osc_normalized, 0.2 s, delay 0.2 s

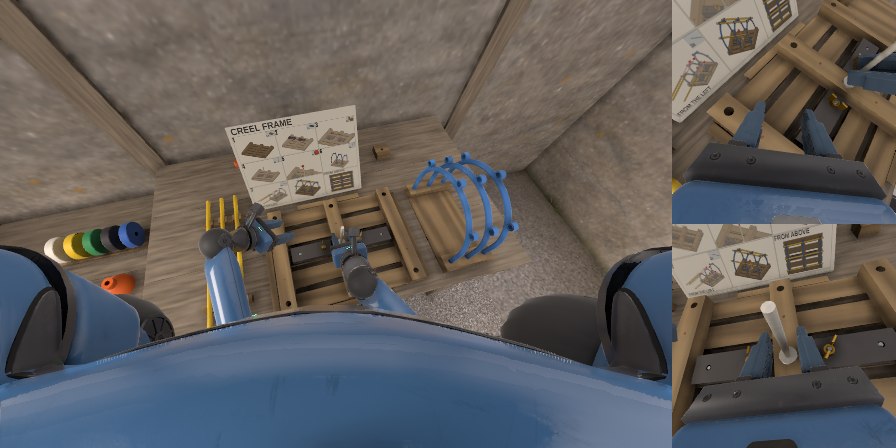R 400 -16 82, 79 21 -57, 26 -97 0, 36. L 412 165 104, 49 -52 -69, -73 -69 0, 52. Base. Head 0 63. Camera 93 0 774, 45 0 -89, 0 -100 0

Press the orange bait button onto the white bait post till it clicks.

[0.000, 0.000, 0.000, 0.000, 0.000, 0.000, 0.15, 0.000, 0.000, 0.000, 0.000, 0.000, 0.000, -0.10, 0.000, 0.000, 0.000, 0.000, 0.000]
